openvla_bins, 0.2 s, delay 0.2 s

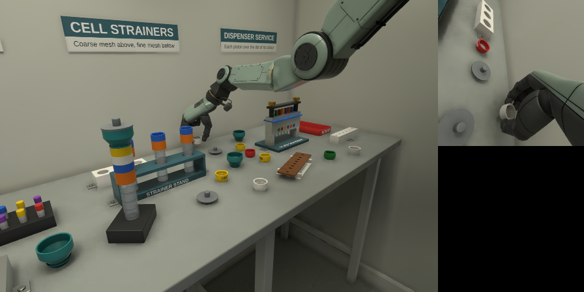R -85 -32 947, 1 80 61, -100 4 -4, 29, tips 19 31 148, 31 80 150, 8 79 149, -14 48 74. Base. Camera 320, -3 -94 -33

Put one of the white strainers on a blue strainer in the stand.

120 113 96 127 123 126 32 128 128 128 128 128 128 128 128 128 128 128 127 128 128 128
